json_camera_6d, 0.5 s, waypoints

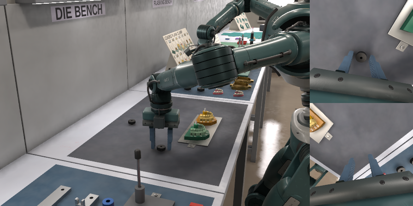R 214 -98 1437, 1 94 33, -61 -25 75, 36. L 21 136 1060, 1 94 33, 98 6 -19, 42. Base. Camera 1355, -1 -95 -33
{"right": {"position": [0.214, -0.098, 1.437], "rotation": [-0.789, 0.206, -0.579, -0.615, -0.254, 0.746], "gripper": 0.036}, "left": {"position": [0.021, 0.136, 1.060], "rotation": [0.194, -0.325, 0.926, 0.981, 0.055, -0.186], "gripper": 0.042}, "base": [0.000, 0.000, 0.000]}

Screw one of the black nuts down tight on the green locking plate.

{"right": {"position": [0.214, -0.098, 1.437], "rotation": [-0.789, 0.206, -0.579, -0.615, -0.254, 0.746], "gripper": 0.036}, "left": {"position": [0.021, 0.140, 1.061], "rotation": [0.186, -0.325, 0.927, 0.982, 0.053, -0.179], "gripper": 0.002}, "base": [0.000, 0.000, 0.000]}
